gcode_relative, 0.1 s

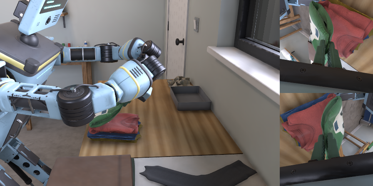R 502 -70 182, -54 35 -77, -82 -1 57, 8. L 501 68 184, -53 -36 -77, 82 0 -57, 8. Base. Camera 591 -1060 602, -2 93 -36, 100 2 0

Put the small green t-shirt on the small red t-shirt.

T1 G91 G1 X4.4 Y0.1 Z-9.3 A0.0 B1.0 C0.0 S8.3
T2 G91 G1 X5.5 Y-0.2 Z-8.9 A-0.1 B0.8 C0.0 S7.5
